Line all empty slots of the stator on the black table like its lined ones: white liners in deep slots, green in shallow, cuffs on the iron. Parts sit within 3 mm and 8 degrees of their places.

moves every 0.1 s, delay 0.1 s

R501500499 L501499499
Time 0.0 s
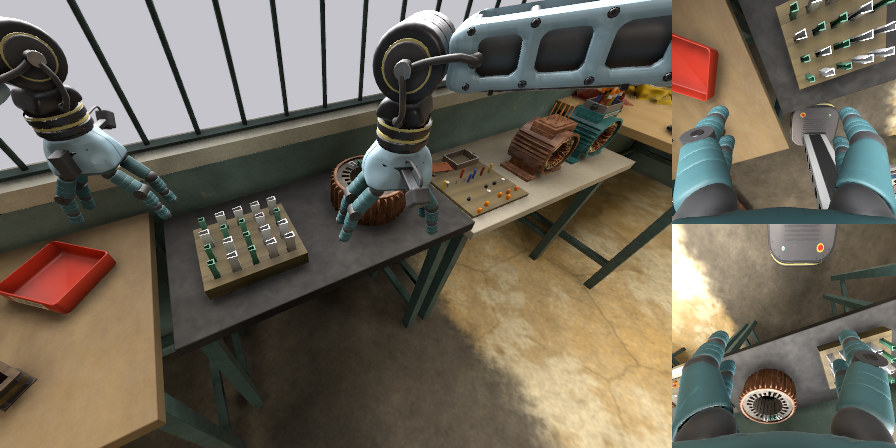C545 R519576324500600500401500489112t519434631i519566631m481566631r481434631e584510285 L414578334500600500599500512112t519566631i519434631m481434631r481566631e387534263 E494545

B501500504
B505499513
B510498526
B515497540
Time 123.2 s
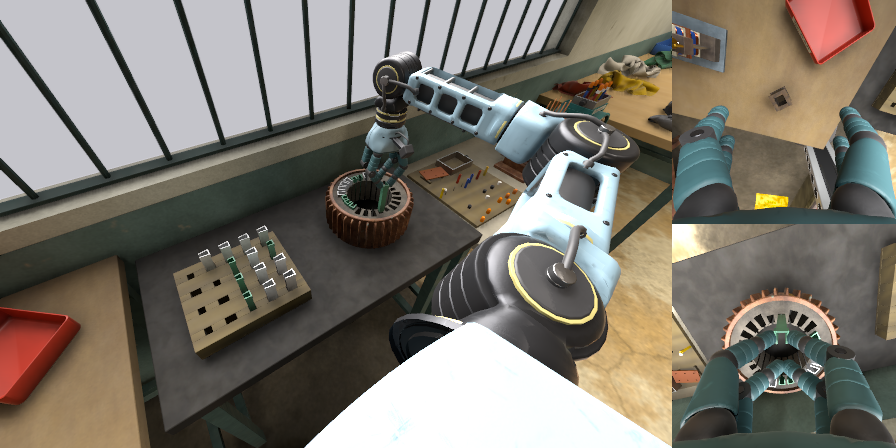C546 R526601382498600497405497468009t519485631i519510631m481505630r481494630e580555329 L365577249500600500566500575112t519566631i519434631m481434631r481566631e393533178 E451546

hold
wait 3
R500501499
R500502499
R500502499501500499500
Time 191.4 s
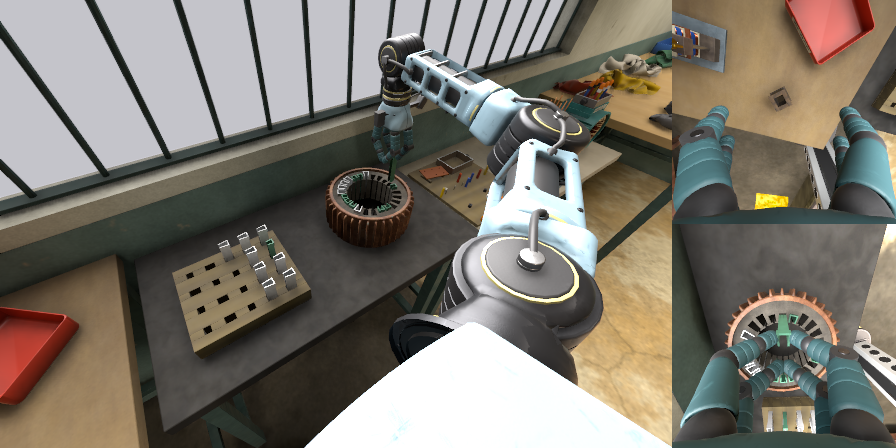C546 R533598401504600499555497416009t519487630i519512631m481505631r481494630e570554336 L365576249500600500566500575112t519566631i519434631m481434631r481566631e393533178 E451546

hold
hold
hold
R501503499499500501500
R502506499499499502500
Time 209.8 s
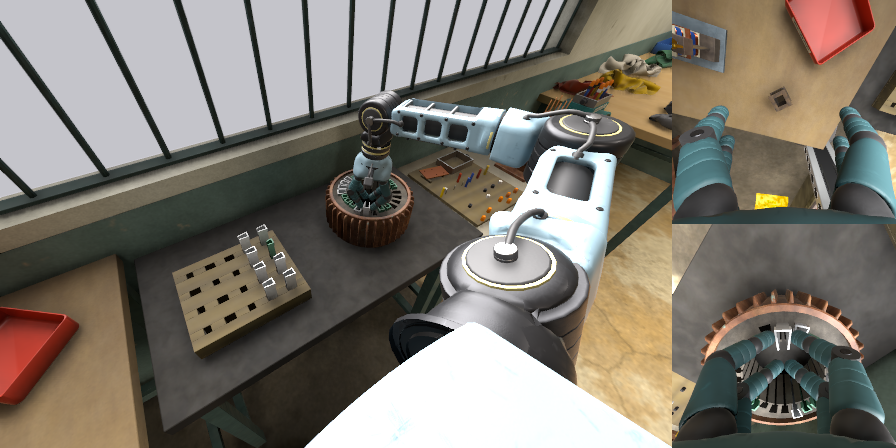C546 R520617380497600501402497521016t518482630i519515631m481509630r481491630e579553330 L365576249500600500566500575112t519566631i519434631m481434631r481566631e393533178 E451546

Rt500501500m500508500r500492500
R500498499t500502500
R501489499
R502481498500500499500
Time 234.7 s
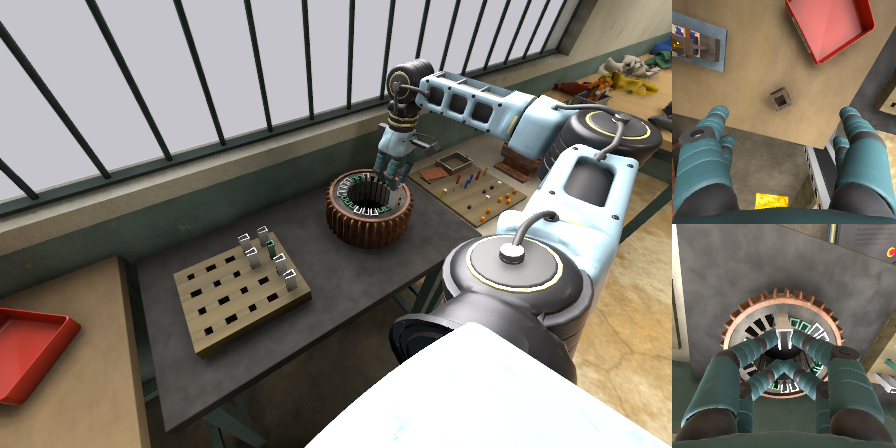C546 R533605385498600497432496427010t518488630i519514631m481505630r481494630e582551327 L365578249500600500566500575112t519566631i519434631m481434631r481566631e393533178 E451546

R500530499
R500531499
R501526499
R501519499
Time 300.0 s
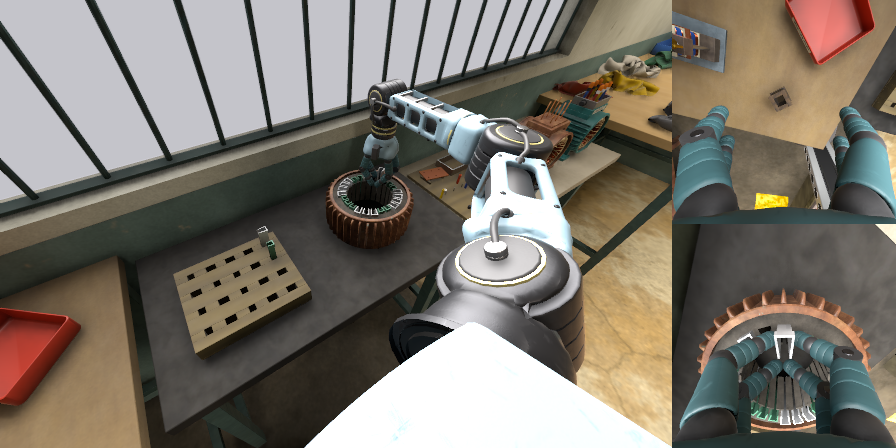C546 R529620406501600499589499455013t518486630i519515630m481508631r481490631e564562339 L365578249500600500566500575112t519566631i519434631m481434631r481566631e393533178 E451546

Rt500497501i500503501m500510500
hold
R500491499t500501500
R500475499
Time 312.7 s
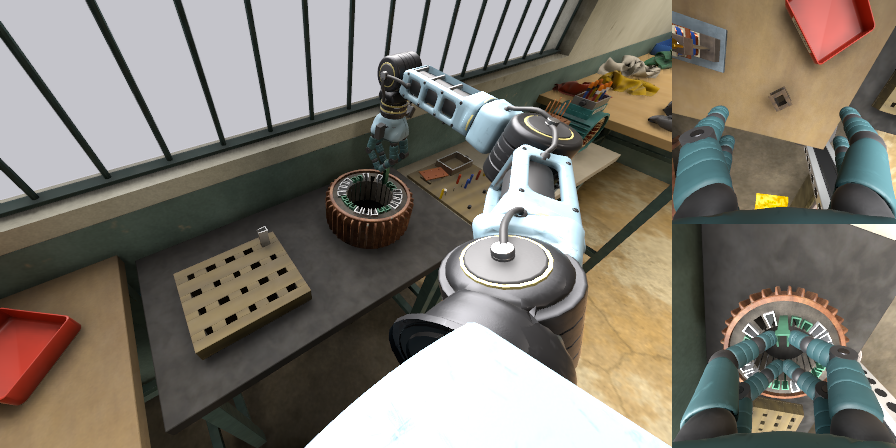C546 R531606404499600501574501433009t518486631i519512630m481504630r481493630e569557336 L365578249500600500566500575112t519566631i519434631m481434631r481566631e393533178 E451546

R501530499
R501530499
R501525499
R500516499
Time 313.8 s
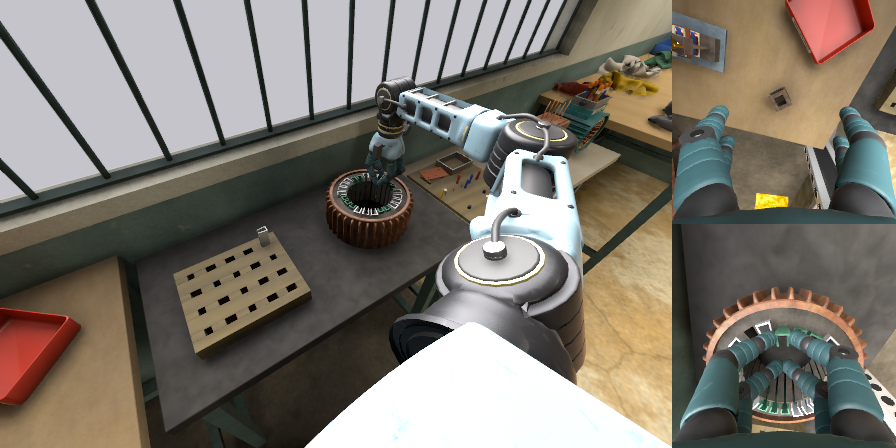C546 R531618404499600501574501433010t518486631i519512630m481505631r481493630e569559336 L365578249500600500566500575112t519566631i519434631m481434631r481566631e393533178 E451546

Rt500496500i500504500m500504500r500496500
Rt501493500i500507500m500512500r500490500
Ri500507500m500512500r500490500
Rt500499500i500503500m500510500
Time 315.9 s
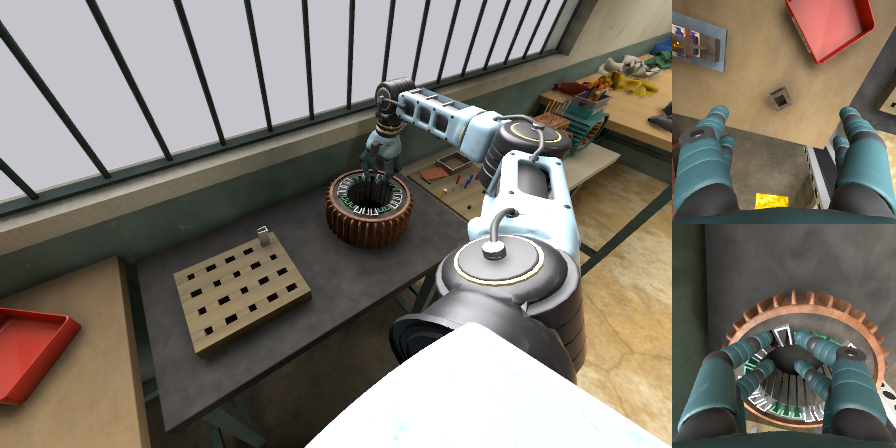C546 R529618408494600506574509433022t518481631i519519630m481520631r481481631e568560337 L365578249500600500566500575112t519566631i519434631m481434631r481566631e393533178 E451546

R500500499i500503502
R500491499
R499481498
R493477494500501500500
R484479488500502500500i500499499
R469486480499504500500
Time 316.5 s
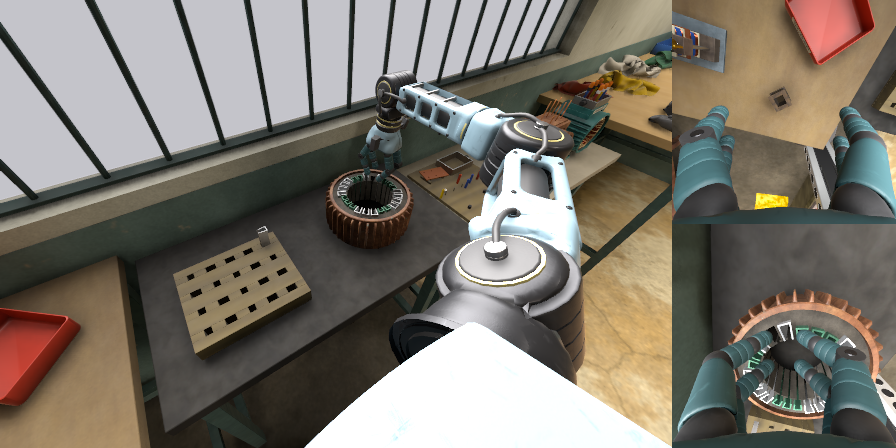C546 R528614407494600506574509433024t518481631i519521632m481520631r481481631e568559336 L365578249500600500566500575112t519566631i519434631m481434631r481566631e393533178 E451546

R455493472498506499500
R440497463498507499500e485504508
R430499456498507499500e479505510
R424499452498507499500
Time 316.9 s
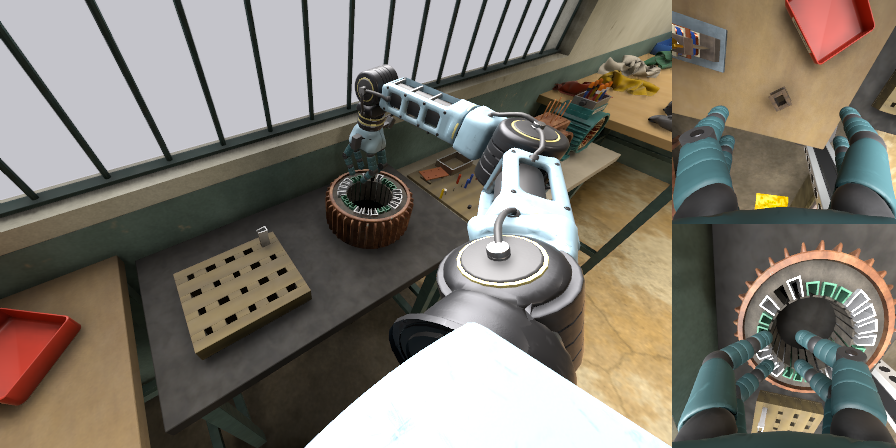C546 R515611400495600505570507429023t518481631i519520631m481520631r481481631e566559338 L365578249500600500566500575112t519566631i519434631m481434631r481566631e393533178 E451546

R422499450498507499500
R421499450498507499500
R421499450497507499500
R422499451497507499500
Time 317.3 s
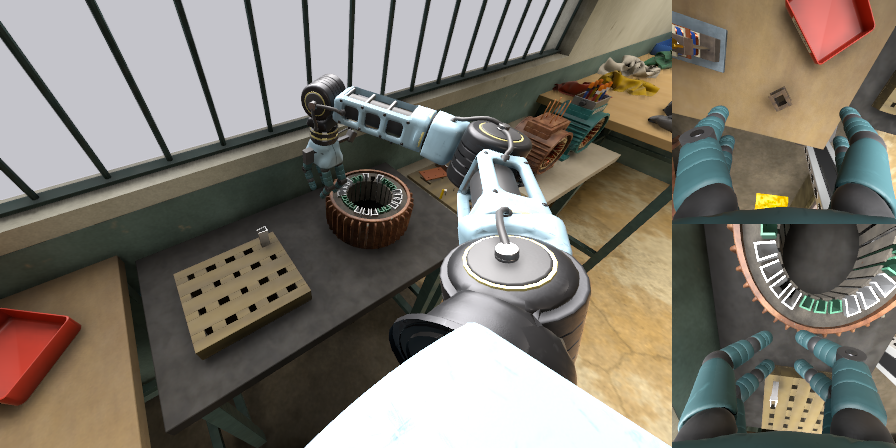C546 R489611384497600503564505423023t518481631i519520631m481520631r481481631e556562342 L365578249500600500566500575112t519566631i519434631m481434631r481566631e393533178 E451546

R424499452498507499500
R433500457498506499500
R444502464499506499500
R460510474
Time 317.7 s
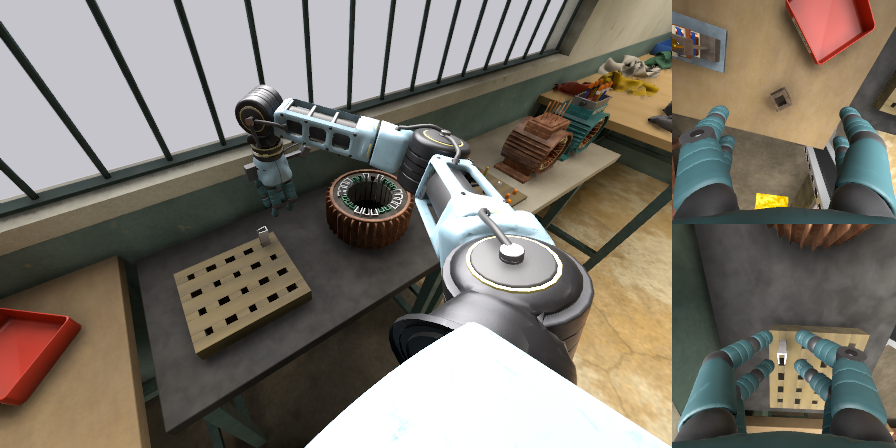C546 R464611368499600501558501418023t518481631i519520631m481520631r481481631e537566344 L365578249500600500566500575112t519566631i519434631m481434631r481566631e393533178 E451546

R473519482499503500500
R486529490
R495534495
R500531499
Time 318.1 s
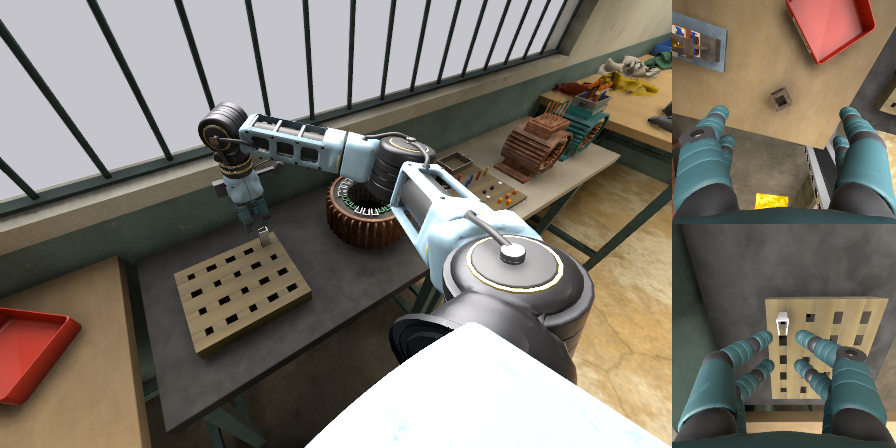C546 R452616361500600500554500416023t518481631i519520631m481520631r481481631e527569343 L366578249500600500566500575112t519566631i519434631m481434631r481566631e394533178 E451546

R501523500
R501513499
hold
hold
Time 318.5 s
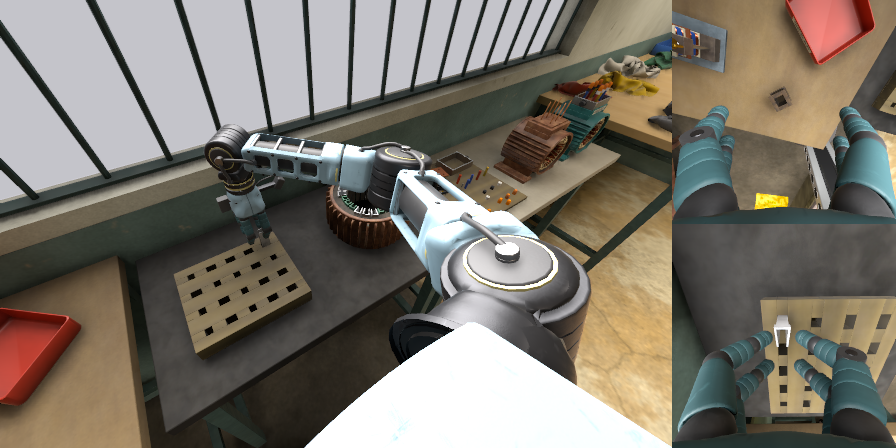C546 R452625361500600499554499416023t518481631i519520631m481520631r481481631e526572342 L365578249500600500566500575112t519566631i519434631m481434631r481566631e393533178 E451546

hold
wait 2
R502500500
R502500501
hold
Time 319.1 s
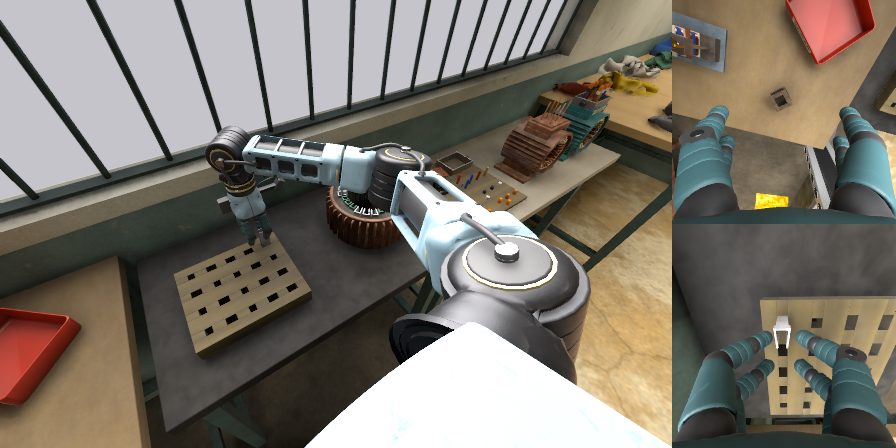C546 R452626361500600500554500416023t518481631i519520631m481520631r481481631e527573342 L365578249500600500566500575112t519566631i519434631m481434631r481566631e394533178 E451546

hold
hold
Rt500504500i500495500m500495500r500505500
hold
Rt500504500i500495500m500495500r500505500
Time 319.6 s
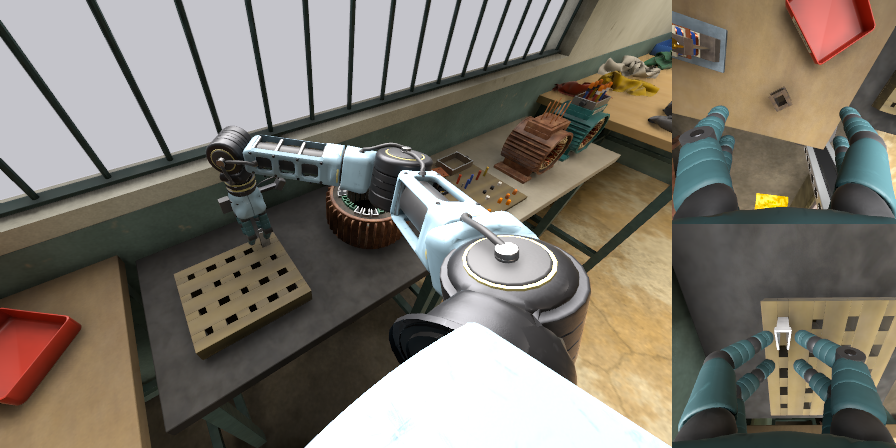C546 R452626361500600500554500416019t518483631i519518631m481518631r481483631e527573342 L365578249500600500566500575112t519566631i519434631m481434631r481566631e393533178 E451546

Rt500504500i500495500m500495500r500505500
Rt500504500i500495500m500495500r500505500
Rt500499500i500499500m500495500r500505500
Rm500495500r500505500
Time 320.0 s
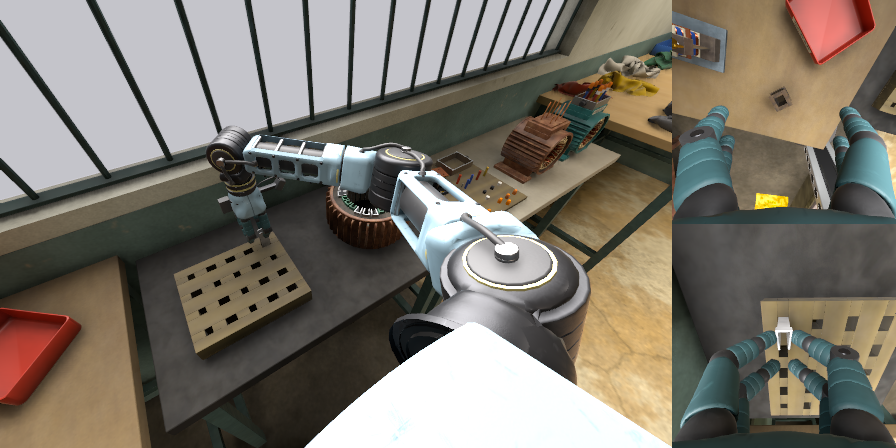C546 R452626361500600500554500416012t518486631i519514632m481512631r481489631e527573342 L365578249500600500566500575112t519566631i519434631m481434631r481566631e393533178 E451546

Ri500500499m500495500r500505500
Rm500495500r500505500
Rt500502500i500496499m500498499r500502499
Rt500506498i500490496m500493496r500507496
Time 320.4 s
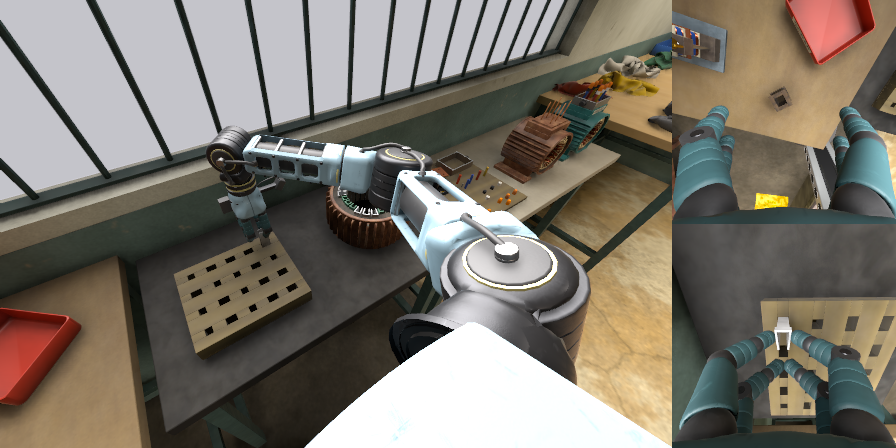C546 R452626361500600500554500416014t518484631i519515631m481507631r481493631e527573342 L365578249500600500566500575112t519566631i519434631m481434631r481566631e393533178 E451546

Rt500510496i500484494m500488493r500512493
R501498499t500510496i500484494m500487493r500513493
R501490499i500485494
R501477499
R501458499
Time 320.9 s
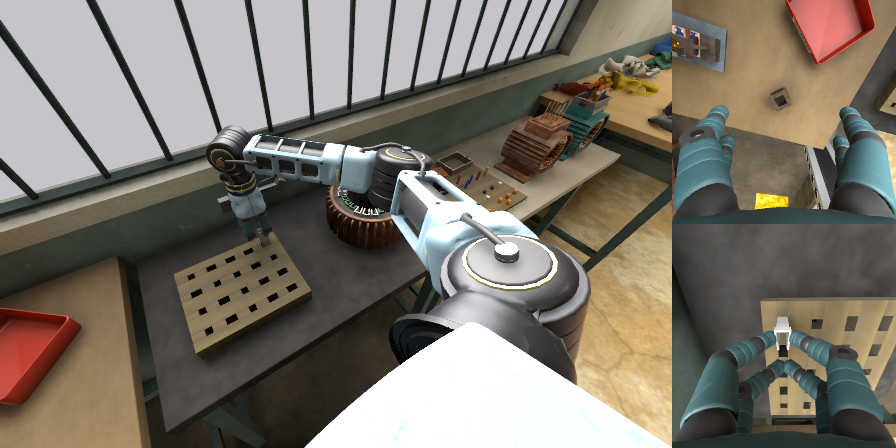C546 R452625361500600500554500416010t518486630i519512631m481506630r481495630e527572342 L365578249500600500566500575112t519566631i519434631m481434631r481566631e393533178 E451546

R501442500
R503435501500498500500
R507438503500494500500
R518454509500489500500
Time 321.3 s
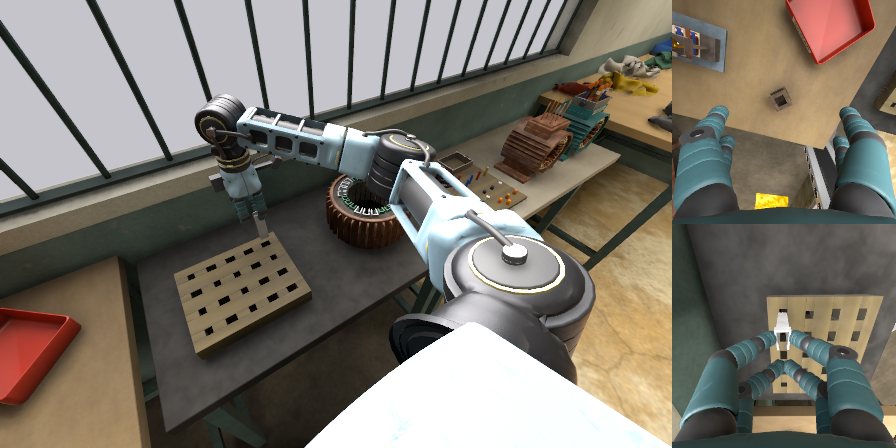C546 R452609361500600500554500416010t518486630i519512631m481506630r481495630e526567344 L365578249500600500566500575112t519566631i519434631m481434631r481566631e393533178 E451546

R530471516500485500500
R547487527500482499500
R560495537500481499500
R571499544500480499500
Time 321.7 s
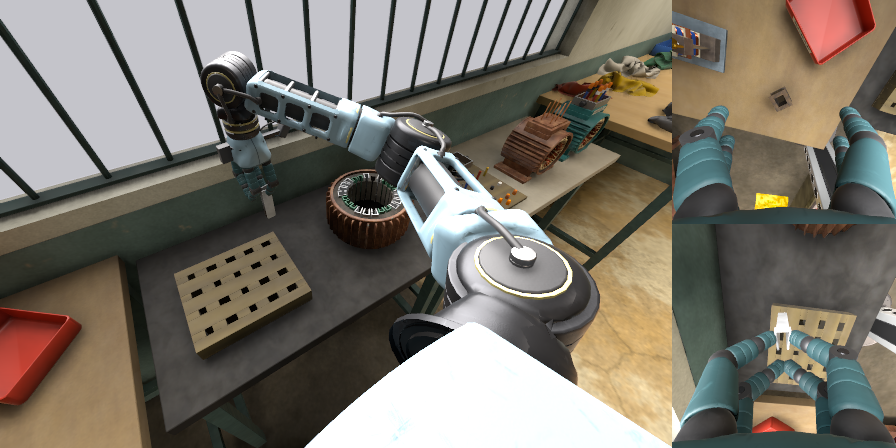C546 R461596366500600500566500425010t518486630i519512631m481506630r481495630e532562345 L366578249500600500566500575112t519566631i519434631m481434631r481566631e394533178 E451546

R576499548500480499500
R579499549500479499500
R580499550500479499500
R580500550500479499500
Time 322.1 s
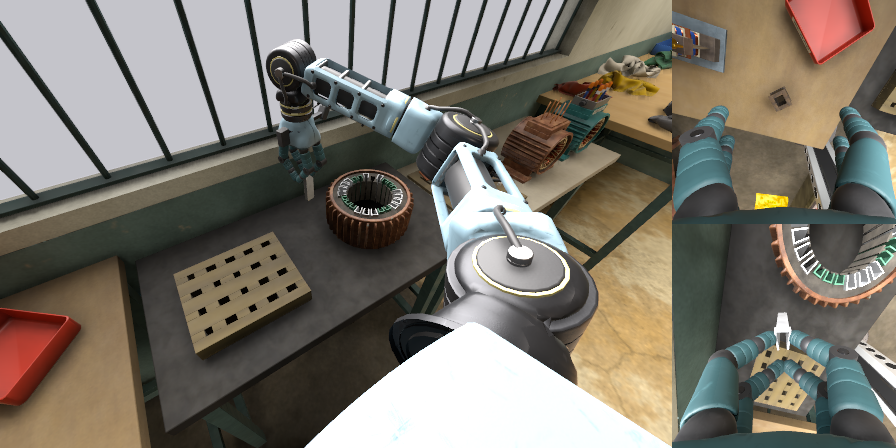C546 R485596382500600499582500443010t518486630i519512631m481506630r481495630e548560344 L365578249500600500566500575112t519566631i519434631m481434631r481566631e393533178 E451546

R578500550500480499500
R572500546500480498500
R564500540500482498500
R550503530501485498500
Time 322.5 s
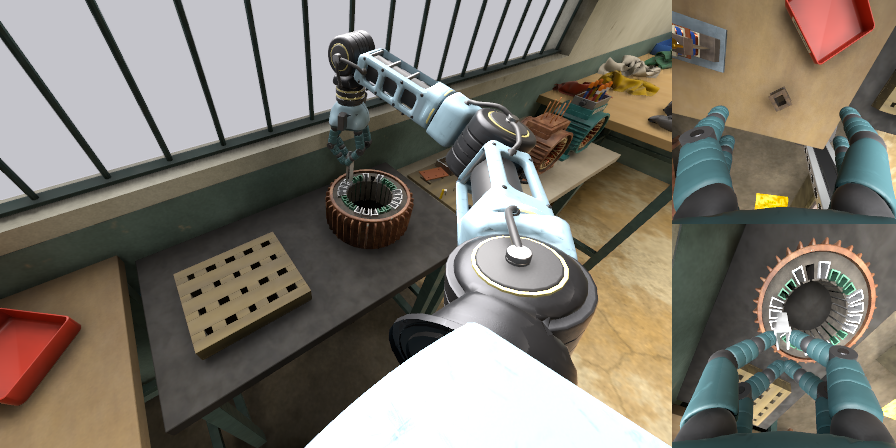C546 R510596399501600498593499464010t518486630i519512631m481506630r481495630e557558341 L365578249500600500566500575112t519566631i519434631m481434631r481566631e393533178 E451546

R536506521501489499500
R520508512501493499500
R509508505
hold
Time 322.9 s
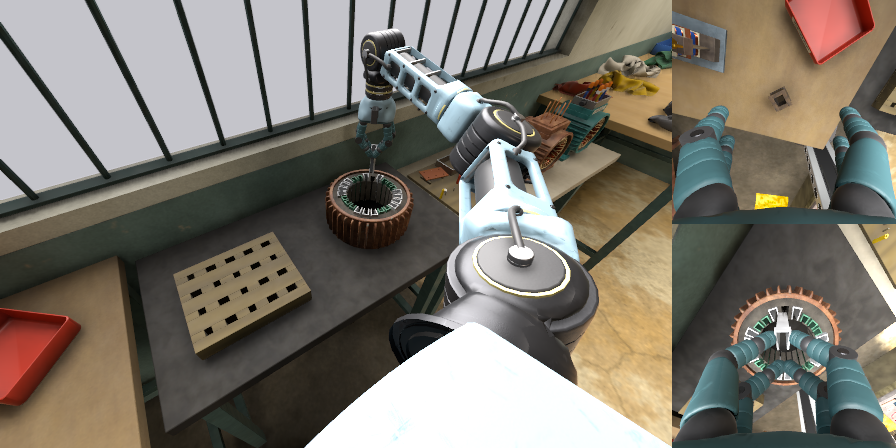C546 R525598407502600499597498478010t518486630i519512631m481506630r481495630e558557341 L365578249500600500566500575112t519566631i519434631m481434631r481566631e393533178 E451546

R500502499
hold
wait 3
R499499498
hold
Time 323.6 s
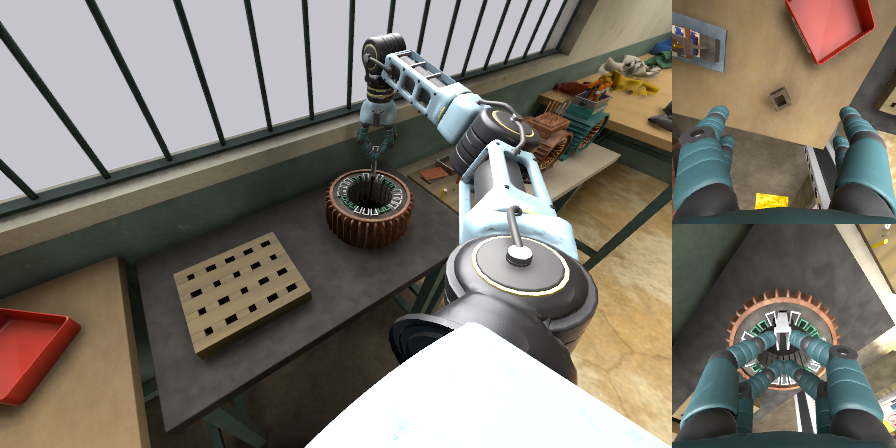C546 R525600408503600499598497479010t518486630i519512631m481506630r481495630e558558341 L365578249500600500566500575112t519566631i519434631m481434631r481566631e393533178 E451546

hold
R500499498
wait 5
R502502498
R503505498501500501500
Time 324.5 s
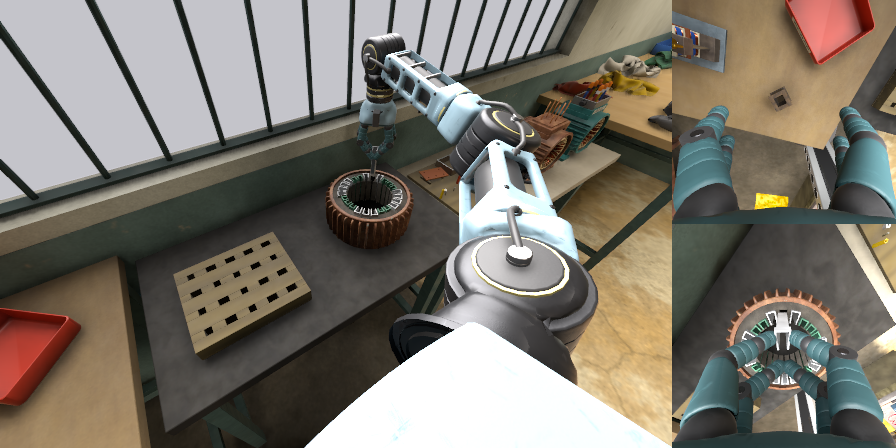C546 R525600408503600499598497479010t518486630i519512631m481506630r481495630e558558341 L365578249500600500566500575112t519566631i519434631m481434631r481566631e393533178 E451546

R503506498
R502506498
R501505498
R500505499
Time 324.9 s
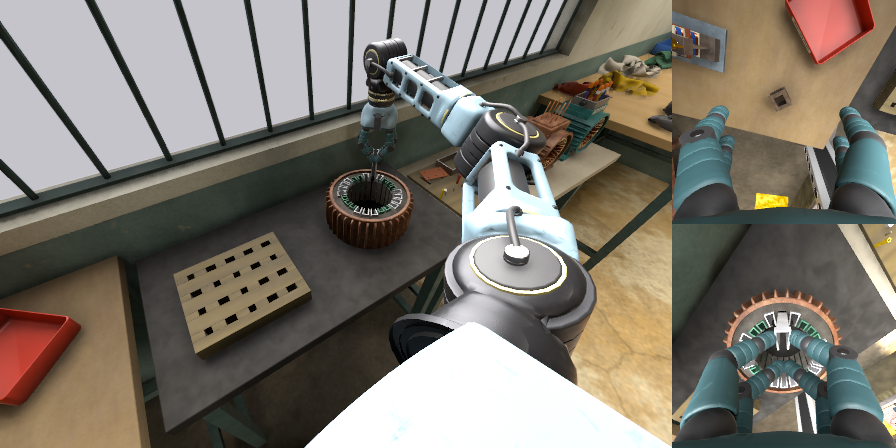C546 R526602408502600500598498479010t518486630i519512631m481506630r481495630e560558341 L365578249500600500566500575112t519566631i519434631m481434631r481566631e393533178 E451546

R500505499
R500505499
hold
hold
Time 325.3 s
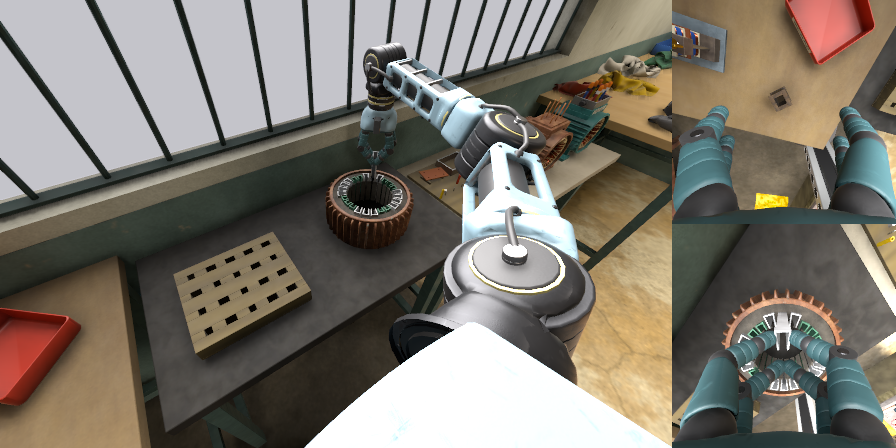C546 R526604408502600500598498479010t518486630i519512631m481506630r481495630e560558341 L365578249500600500566500575112t519566631i519434631m481434631r481566631e393533178 E451546

hold
R500503499
R500505499
R500507498
R500506498
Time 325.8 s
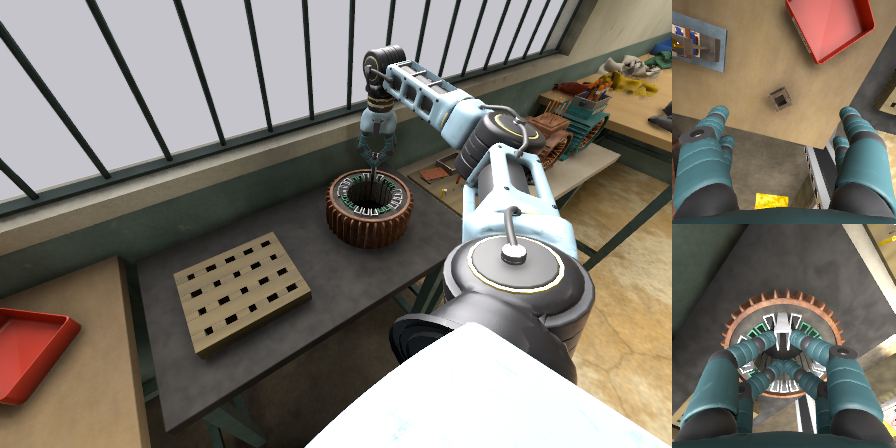C546 R526605408502600500598498479010t518486630i519512631m481506630r481495630e560559341 L365578249500600500566500575112t519566631i519434631m481434631r481566631e393533178 E451546

R500505499
hold
hold
hold
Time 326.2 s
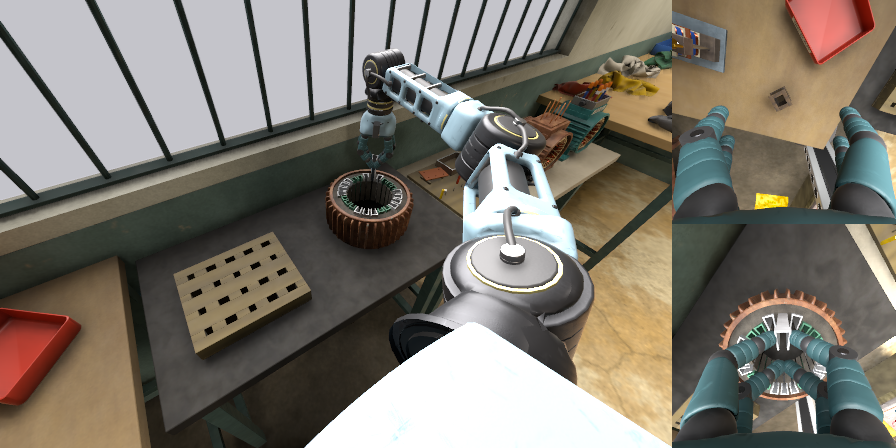C546 R525606408502600500598498479010t518486630i519512631m481506630r481495630e561559341 L365578249500600500566500575112t519566631i519434631m481434631r481566631e393533178 E451546

hold
R501505499
R501512499
R501522499
R500530499
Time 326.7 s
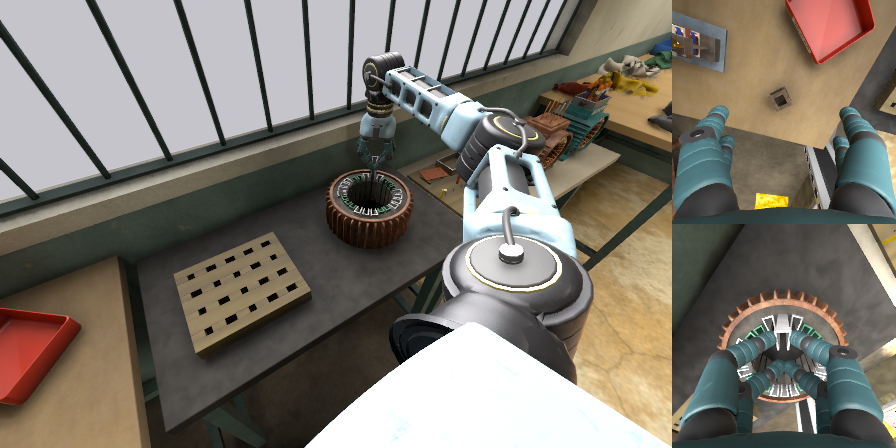C546 R526608408502600500598498479010t518486630i519512631m481506630r481495630e561559341 L365578249500600500566500575112t519566631i519434631m481434631r481566631e393533178 E451546

R500530499
R500525499
R501516499
hold
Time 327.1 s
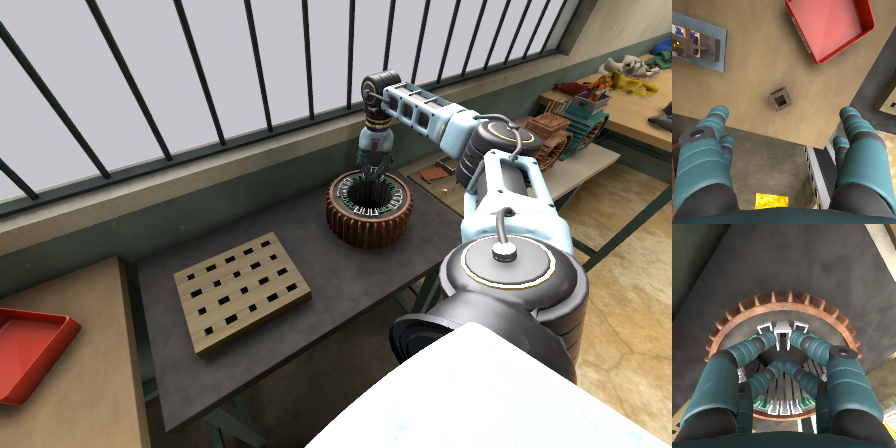C546 R525617408502600500598498479010t518486630i519512631m481506630r481495630e561561340 L365578249500600500566500575112t519566631i519434631m481434631r481566631e393533178 E451546

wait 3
Rt500504499i500492497m500494497r500506497
Rt500501500i500501500m500501500r500501500
Rt500498500i500502500m500502500r500498500
Rt500496500i500504500m500504500r500496500
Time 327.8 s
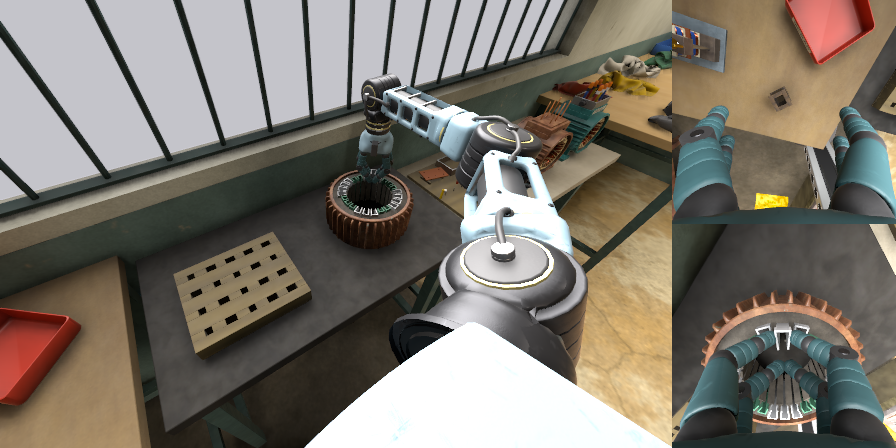C546 R526618408502600500598498479012t518485631i519513631m481507630r481494630e561562340 L365578249500600500566500575112t519566631i519434631m481434631r481566631e393533178 E451546

Rt500493500i500506500m500510500r500489500
Rt500494500m500510500r500489500
Rt500499500m500508501r500491501
hold
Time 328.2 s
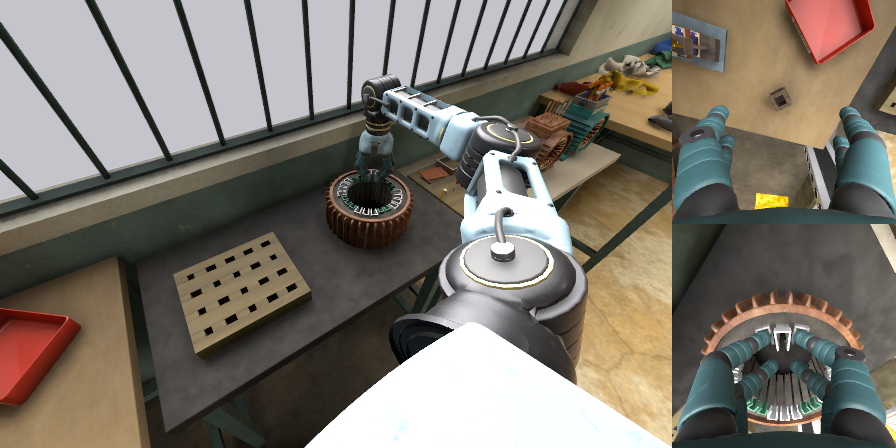C546 R526618408502600500598498479024t518479631i519519631m481516630r481484630e561562340 L365578249500600500566500575112t519566631i519434631m481434631r481566631e393533178 E451546

R499494499
R499485499m500502500
R496481501500500502500r500499500
R493483504501499506500m500501500
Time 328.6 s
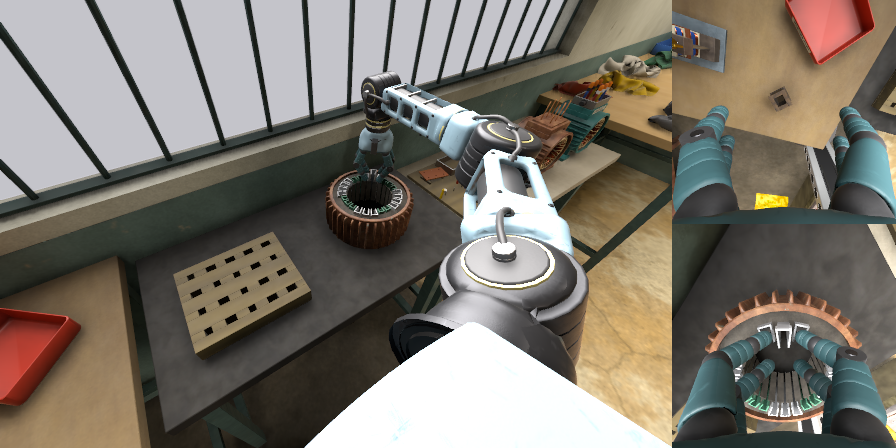C546 R525616408502600500598498479023t518480631i519520631m481519631r481481631e561561340 L365578249500600500566500575112t519566631i519434631m481434631r481566631e393533178 E451546

R490490507502499508500
R490497507502500508500
R492503505502500506500
R496510502501500504500
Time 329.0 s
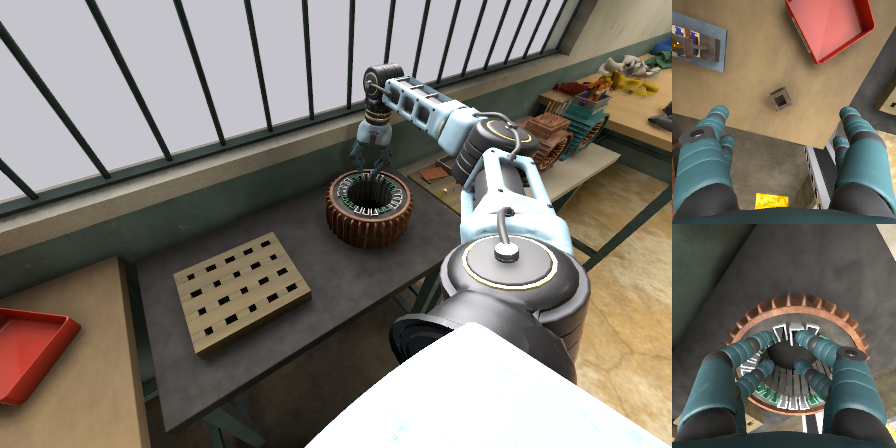C546 R522613410494600501598507479023t518480631i519520631m481520631r481481631e560561341 L365578249500600500566500575112t519566631i519434631m481434631r481566631e393533178 E451546

R499514500
R500515499
R500513499
hold
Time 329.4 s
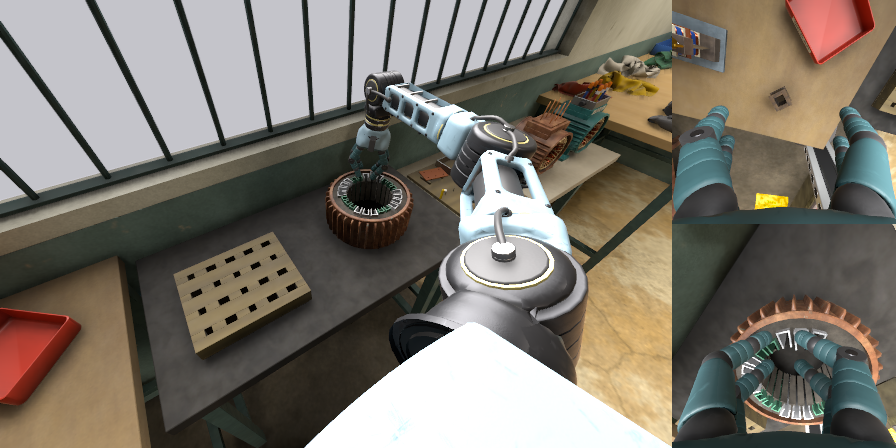C546 R521617411491600502597509479022t518480631i519519631m481520631r481481631e559562341 L365578249500600500566500575112t519566631i519434631m481434631r481566631e393533178 E451546

R500505499
R500502499
hold
Ri500502501
R500500499t500493500i500509501m500507500r500493500
R500495499499500499500t500481501i500524501m500518500r500481500
